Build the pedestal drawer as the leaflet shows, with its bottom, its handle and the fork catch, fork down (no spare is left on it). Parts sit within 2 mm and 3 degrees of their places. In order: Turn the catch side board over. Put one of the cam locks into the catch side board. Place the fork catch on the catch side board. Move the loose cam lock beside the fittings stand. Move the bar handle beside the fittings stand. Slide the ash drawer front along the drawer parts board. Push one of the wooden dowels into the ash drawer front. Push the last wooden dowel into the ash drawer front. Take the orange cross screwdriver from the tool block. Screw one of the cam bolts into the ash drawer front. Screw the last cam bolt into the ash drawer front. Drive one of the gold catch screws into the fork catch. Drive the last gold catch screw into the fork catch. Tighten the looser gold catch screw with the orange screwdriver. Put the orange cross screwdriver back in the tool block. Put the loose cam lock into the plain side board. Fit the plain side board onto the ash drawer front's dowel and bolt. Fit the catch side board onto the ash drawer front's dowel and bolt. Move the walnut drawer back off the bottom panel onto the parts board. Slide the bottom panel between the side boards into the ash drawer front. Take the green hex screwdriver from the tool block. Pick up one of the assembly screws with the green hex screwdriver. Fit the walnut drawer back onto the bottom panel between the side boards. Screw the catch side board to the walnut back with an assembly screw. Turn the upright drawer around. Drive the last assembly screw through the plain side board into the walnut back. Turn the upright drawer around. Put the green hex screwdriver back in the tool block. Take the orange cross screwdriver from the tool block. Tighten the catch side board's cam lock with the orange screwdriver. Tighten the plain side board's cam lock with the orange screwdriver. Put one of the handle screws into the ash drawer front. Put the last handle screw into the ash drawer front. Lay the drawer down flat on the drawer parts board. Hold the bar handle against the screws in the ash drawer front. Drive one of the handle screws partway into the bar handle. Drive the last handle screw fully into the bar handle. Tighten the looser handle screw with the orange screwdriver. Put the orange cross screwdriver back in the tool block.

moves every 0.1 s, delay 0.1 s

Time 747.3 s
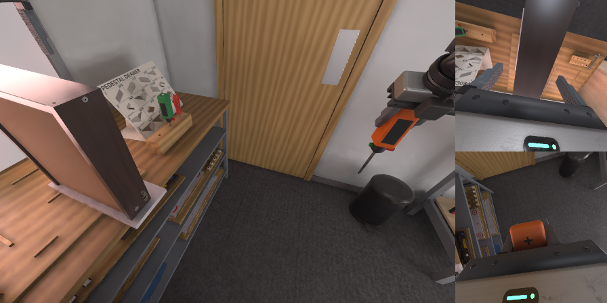C542 R597556336515590540594500465042e628532258 L399523339498600501463501407110e402492270

L490503501
hold
hold
hold
hold
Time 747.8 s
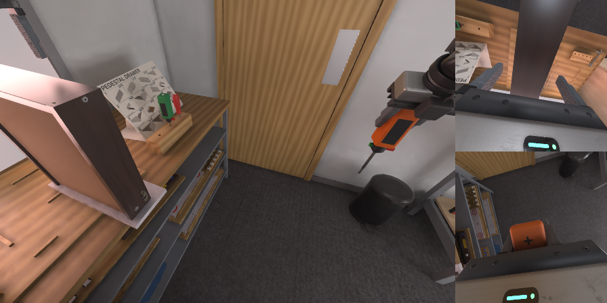C542 R598556335515590540594500465042e628532258 L395524339496600501463500407110e402493271

R496500501500498498500 L500505499
R491502503501494497500 L500512499500499500500
R484505505501490494500 L499518499
R479507506501487492500 L500522499
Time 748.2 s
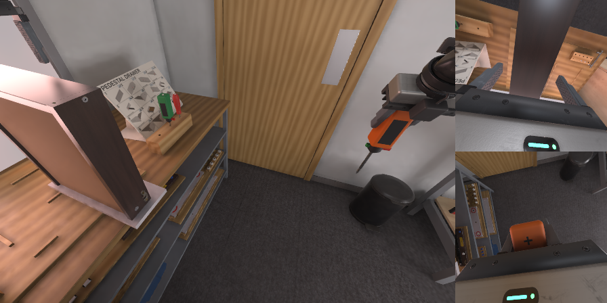C542 R595557336516590542595497470042e627532259 L395527339496600501463500407110e400494270

R476508507501485490500 L500521500
R475508508502485490500 L500518500
R475508508502485490500 L500513499
R475508508501484490500 L499509499
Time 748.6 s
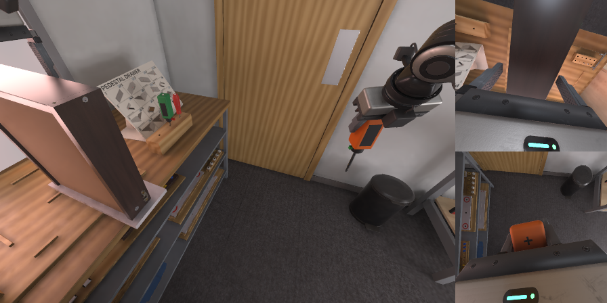C542 R584561340519586548598483492042e625535266 L395536339496600501463500407110e396497268

R476508508501484491500
R476507508502484491500 L500501500500500500460
R476507507502485490500 L501500500500500500460
R477507507501485489500 L500500500500500500462
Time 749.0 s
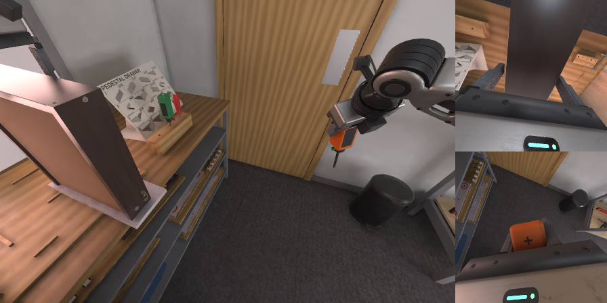C542 R574565344519582554594468515042e621538273 L395537339496600501464500407089e395498268

R477508507501484490500
R477507507502484490500
R476507507502485490500 L500500500
R476507507502485490500
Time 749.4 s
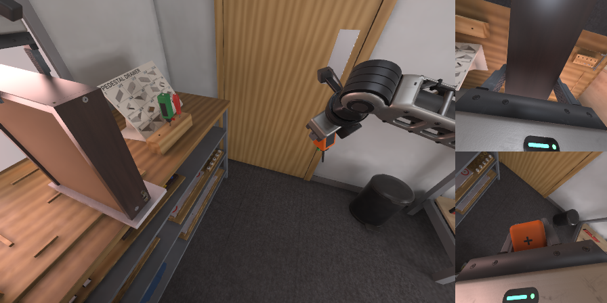C542 R562569347518577561579452537042e615541281 L395537339496600501464500407087e395498268

R477507508502485490500
R477507507502485490500e488500513
R478507507502485490500
R478506507502485489500
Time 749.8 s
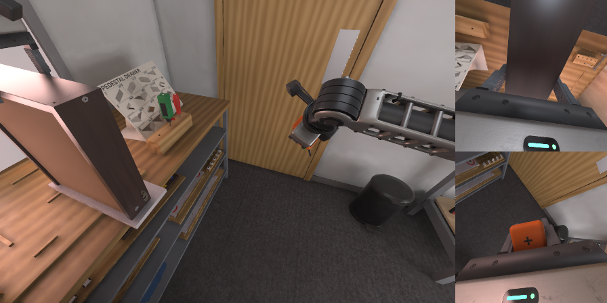C542 R553572350516573566563441550042e611542285 L395537339496600501464500407087e395498268

R477506507502485490500
R478506507502485490500
R478507506502485490500
R477506506502484490500
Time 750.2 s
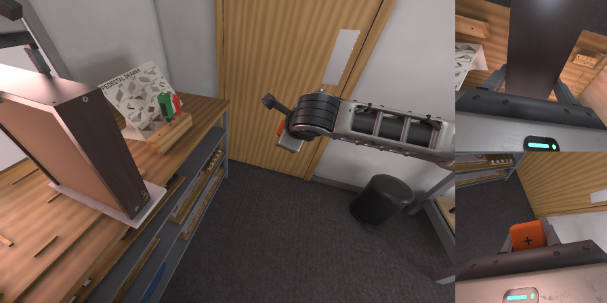C542 R543575354511569571540431561042e606543290 L395537339496600501464500407087e395498268

R477506506502484490500
R479506506503485490500
R479507506503486490500
R479507504503486490500
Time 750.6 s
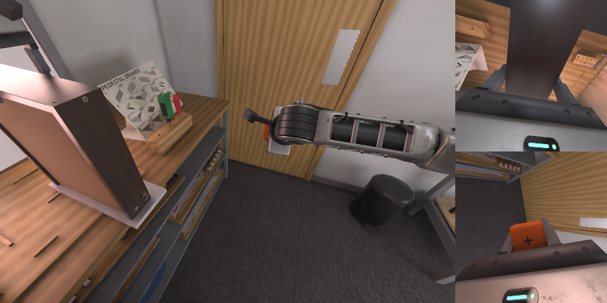C542 R534579356504565576513425564042e601544294 L395537339496600501464500407087e395498268

R480507500503485490500
R482508495503485490500
R484509490504485491500
R485510487504485491500e498499501
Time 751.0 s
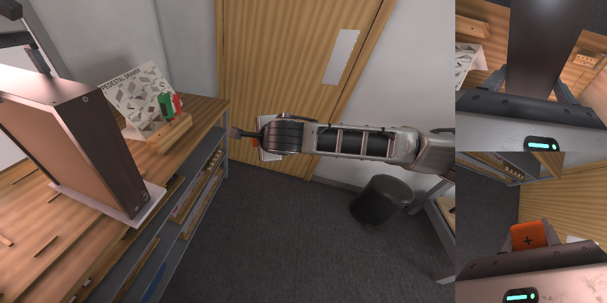C542 R524583355494561579484421560042e598546296 L395537339496600501464500407087e395498268

R486510486504486490500
R485509486504485490500
R485510486504485491500
R486510486504485491500
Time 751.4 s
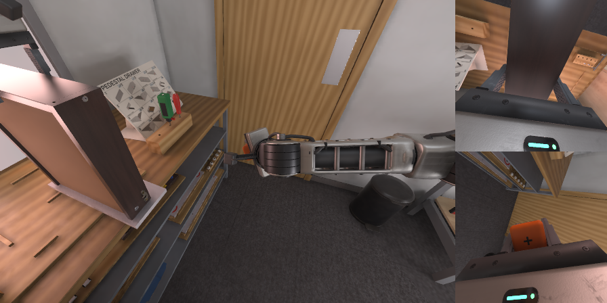C542 R518587350486558580463422550042e597545297 L395537339496600501464500407087e395498268

R486509486505485491500
R485509485506485491500
R485510485506486491500
R485510485505485491500
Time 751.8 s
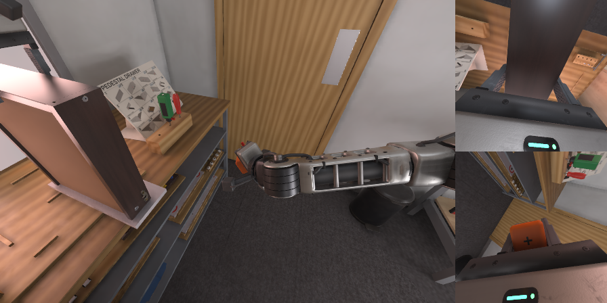C542 R511592343475554580440426531042e596548297 L395537339496600501464500407087e395498268

R485510486505485491500
R485510486506485491500
R485510485506485492500
R485510485506485492500e494500503
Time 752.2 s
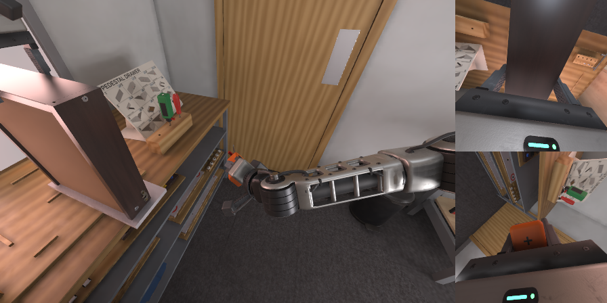C542 R505596337465552578427433512042e594548297 L395537339496600501464500407087e395498268

R485510485507485492500e494499504
R486509486508485493500
R486510485508485493500
R485510485508485493500
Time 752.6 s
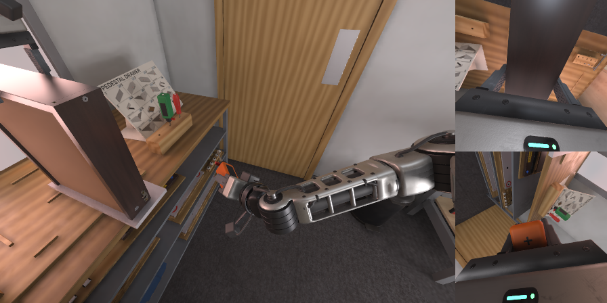C542 R498602330451548573420443484042e591550299 L395537339496600501464500407087e395498268

R485510485508486493500
R485510485507486493500
R485510485507485493500
R486510485508485493500
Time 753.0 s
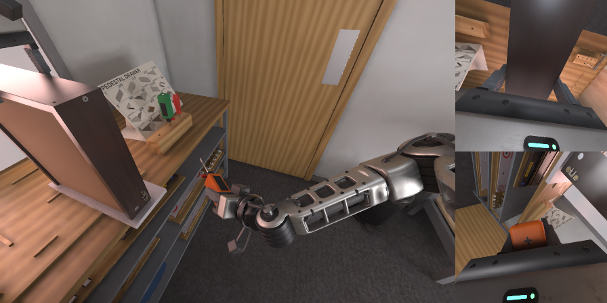C542 R492606324442546567420453463042e589551300 L395537339496600501464500407087e395498268

R486510484508485494500
R486509484509485494500
R486509485509485495500
R486510485510485496500e489502504
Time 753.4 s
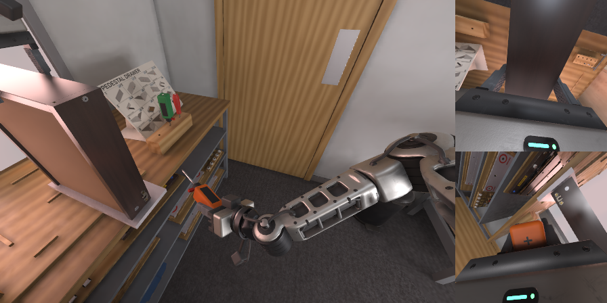C542 R485610317432544558427468439042e585552301 L395537339496600501464500407087e395498268

R486510484510485496500e487502504
R486509484510486496500e490505502
R486509484510486496500e495511498
R486510484510485496500e496512497
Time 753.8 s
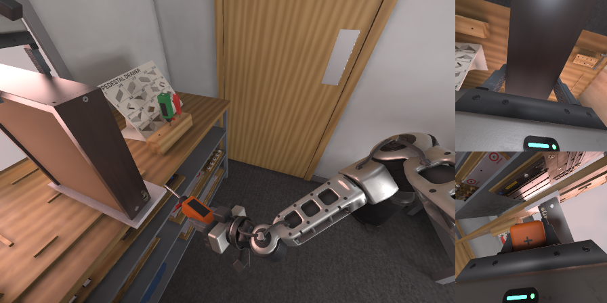C542 R478616309421540546444485419042e580555302 L395537339496600501464500407087e395498268

R487510485509485497500
R488509485509486497500
R491507489507490497500
R494504493504494498500e497505499
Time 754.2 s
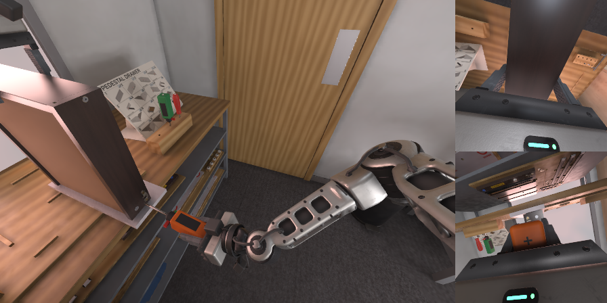C542 R473620304415539536460497408042e577557302 L395537339496600501464500407087e395498268

R497501497502497500500
hold
R500499500
hold
R500500500
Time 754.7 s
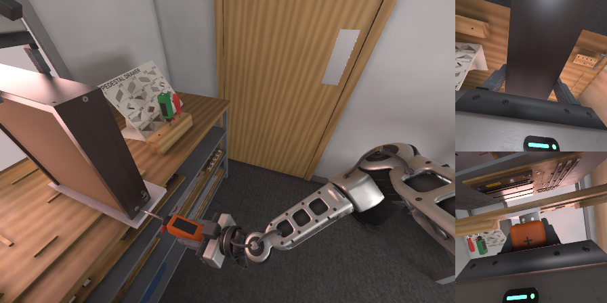C542 R472620302414539533464500407042e577559302 L395537339496600501464500407087e395498268

R499503502 L500501500
R497506504 L500503500
R496510505 L499506499499500500500
R495513506 L499509499
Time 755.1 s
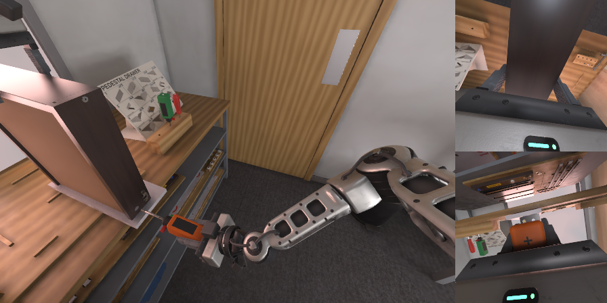C542 R471622304414539533464500407042e576560302 L395537339496600501464500407087e395498268

R494512506 L499512499498500501500
R494509505 L499516499
R494504505 L498517499497500501500
R494500503 L498518499
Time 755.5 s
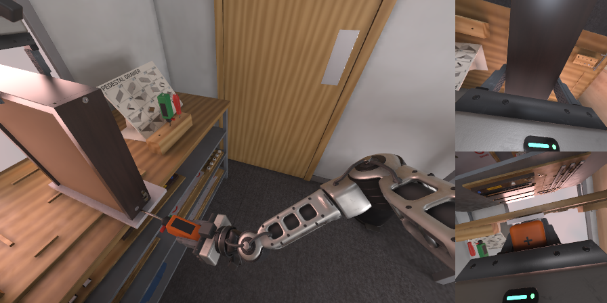C542 R469627306414539534464500407042e573564301 L395537339496600502464500407087e395498268

R496499502 L498519499
R497499502
R498500502
R498501502
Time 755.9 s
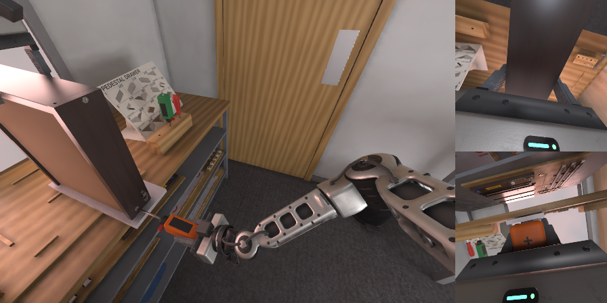C542 R467627307414539534464500407042e572564301 L395537339496600502464500407087e395498268

R498500502
R498498501
R497499501
R497501500
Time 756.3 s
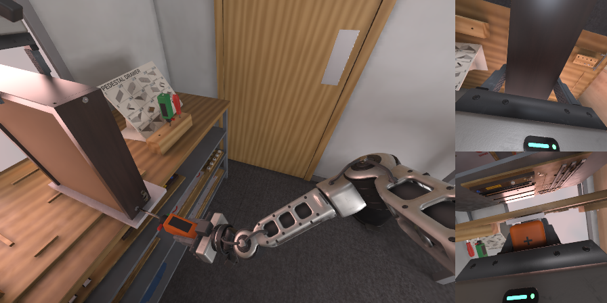C542 R467627307414539534464500407042e571564302 L395537339496600502464500407087e395498268

R498501502
R499500503
R498499502
R497498500
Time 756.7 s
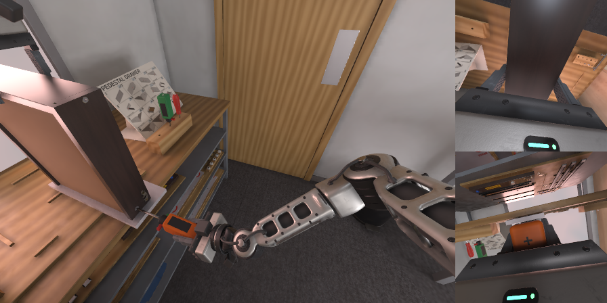C542 R466627307414539533464500407042e571564301 L395537339496600502464500407087e395498268

hold
R496498501
R496498502
R496497503
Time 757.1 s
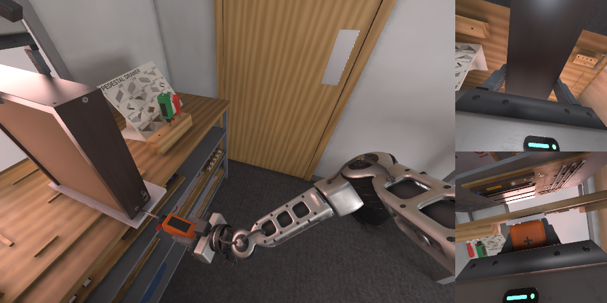C542 R466627307415540534463500407042e570563302 L395537339496600502464500407087e395498268

R496497503
hold
hold
hold
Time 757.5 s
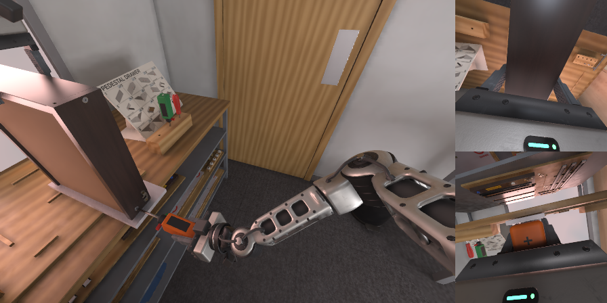C542 R466627308415540533464500407042e570563302 L395537339496600502464500407087e395498268

R495497503
hold
R494495504
R492494504
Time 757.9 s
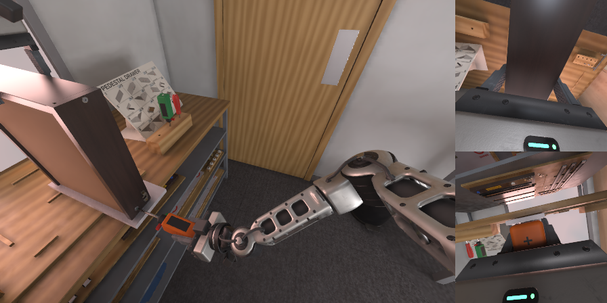C542 R466627308415541533464500407042e569563302 L395537339496600502463500407087e395499268

R492494504501500502500
R491494505
hold
hold
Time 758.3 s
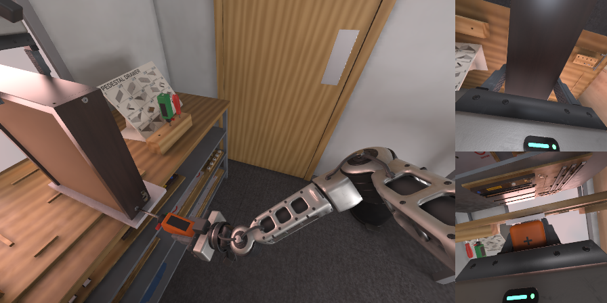C542 R466626308415542533464501407042e569561303 L395537339496600502463500407087e394499268

hold
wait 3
R492495504
R493496503
R495498502
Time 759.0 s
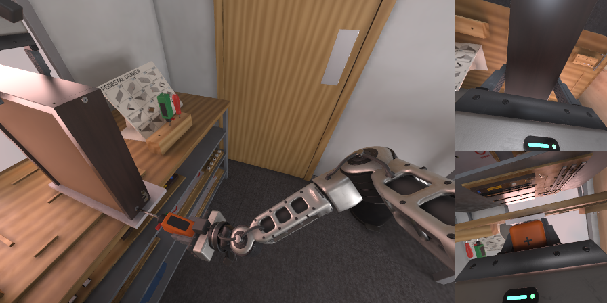C542 R466626308415542533464501407042e569561303 L395538339496600502463500407087e394499268

R498500501 L498518499
R501501500 L498517499
R504501498 L498515499
R508499496 L498512499498500500500
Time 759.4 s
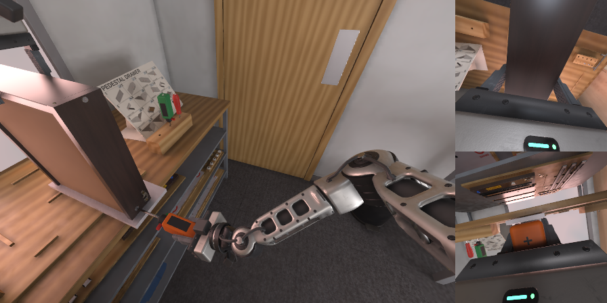C542 R466627308415540533464500407042e570563302 L395538339496600501463500407087e395498268

R510496495 L499509500
R510492493e508491502 L499505500499500500500
R508486492 L500502501
R506486493 L500500501500500500500
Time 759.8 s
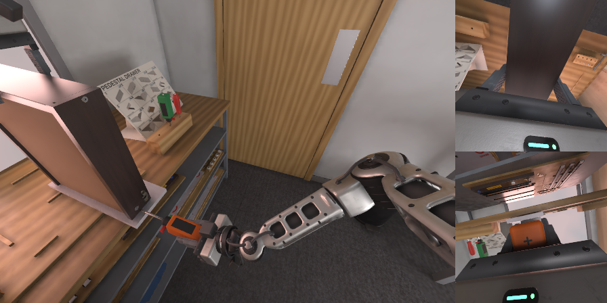C542 R471624304414539534464500407042e575560302 L395537339496600501463500407087e395498268

R504489495 L500499501
hold
hold
R500500500
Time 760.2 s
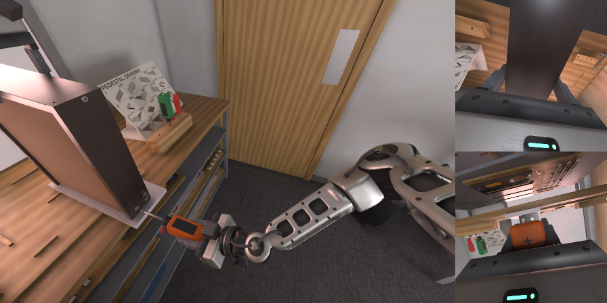C542 R472620302414539533464500407042e577558302 L395537339496600501463500407087e395498268

hold
R501500499
R505500498 L500497501
R511500496 L500495500
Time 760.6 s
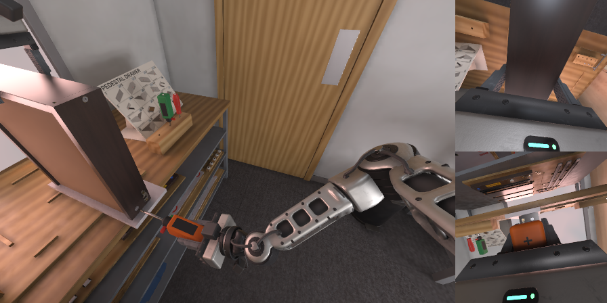C542 R473620302414539533464500407042e577558302 L395537339496600501463500407087e395498268

R519500493e523506489 L501491500
R524501490e530507485 L501487500
R522500491e524504487 L502483499
R515499493 L504480498
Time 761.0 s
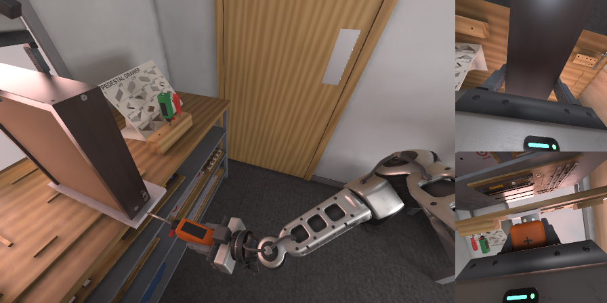C542 R480621299414540533464500407042e586560298 L395537339497600500463499407087e396498268

R508500495 L504481499
L502479499
L501483499502505501500
L502489498501510501500
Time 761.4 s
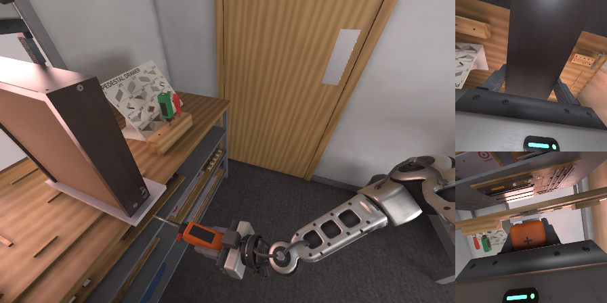C542 R484621297414540533464500407042e590560295 L396532339497600500463499407087e398496268

L502494498500516501500
L501494498499520501500
L501493498499526501500e502499500
L502492499500530501500e501499499
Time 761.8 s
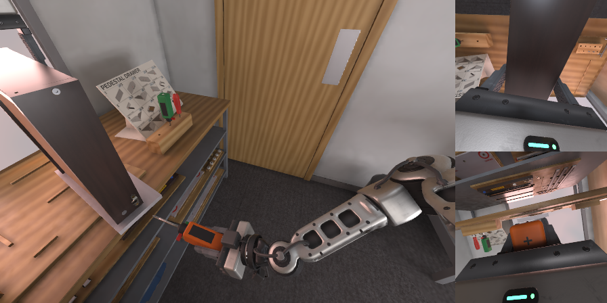C542 R484621297414540533464500407042e590560296 L396531339496600501438498422087e398496269

L502492499500531501500e501499499
L502492499500531501500e500500499
L501493498499532501500e501500499
L501493498499532501500e502499501
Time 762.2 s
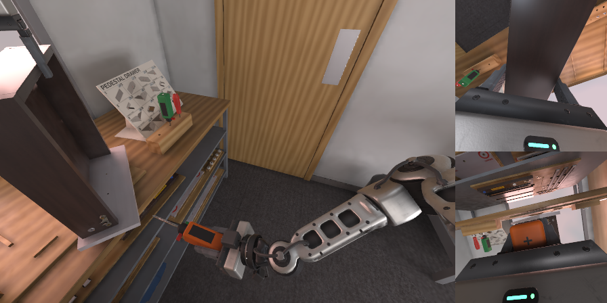C542 R484621297414540533464500407042e590560296 L396531339496600501407497463087e397497269

L502493498499531501500e501500500
L502492499500531501500e501499500
L502492499500532501500e501499499
L501492498499531501500e501500500
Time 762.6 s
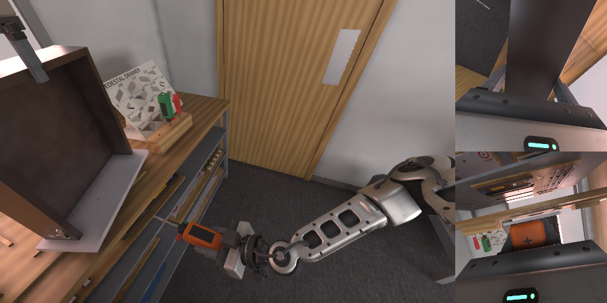C542 R484621297414540533464500407042e590560296 L396531339496600501400496507087e397498269

L501493498499531501500
L501493498499532501500e501499500
L502493498499532501500e502499500
L502492498499531501500e502499500
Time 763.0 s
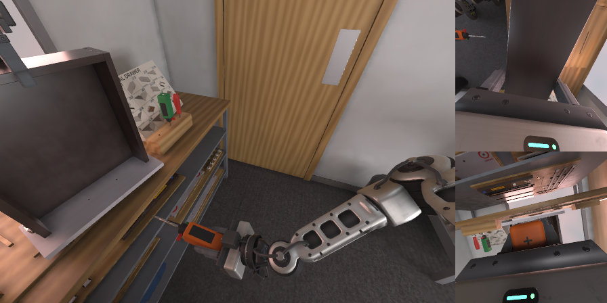C542 R484621297414540533464500407042e590560295 L396531339496600501417496556087e397499269

L502492498499532500500e502499500
L501492498499532500500e502498500
L502493499499531501500e502500500
L502493499499531502500e502500500
